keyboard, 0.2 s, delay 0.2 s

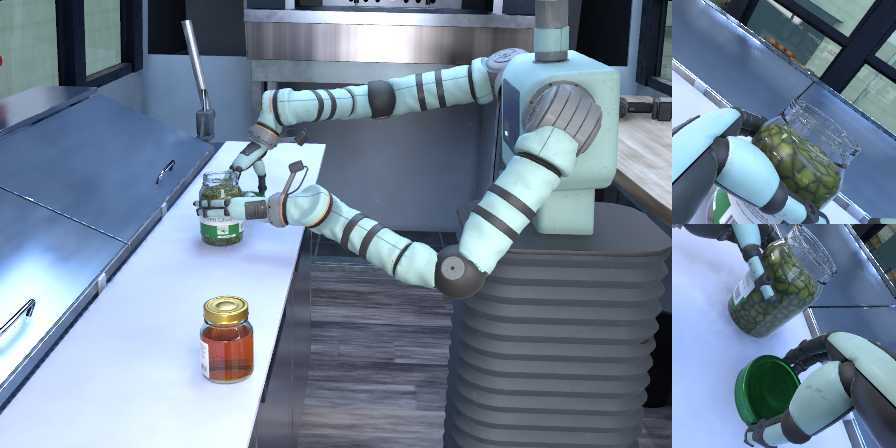R -178 468 1524, 0 100 0, -76 0 -65, 63, tips 13 2 105, 18 78 105, 3 77 105. L -213 441 1402, -63 14 76, 77 0 63, 81, tips 13 6 104, 18 -90 104, 3 -85 106. Camera 1434, 1 33 95, 100 -2 0

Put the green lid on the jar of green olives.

R> d6 r39 s2 q9 x14 L> d8 r6 w7 e3 x15
